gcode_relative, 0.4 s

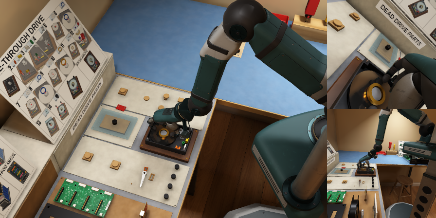R 391 368 37, 2 1 -100, 69 73 2, 34, tips 15 14 113, 15 81 117, 6 44 67. Base. Camera -339 606 1145, 59 -19 -79, -31 -95 0

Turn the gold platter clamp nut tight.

G91 G1 X0.0 Y0.0 Z0.0 A0.0 B0.0 C0.0 S55.3
M100 (thumb) -1.5 -5.4 4.0
M100 (index) 0.4 5.3 2.1
M100 (middle) 0.0 -0.1 5.1
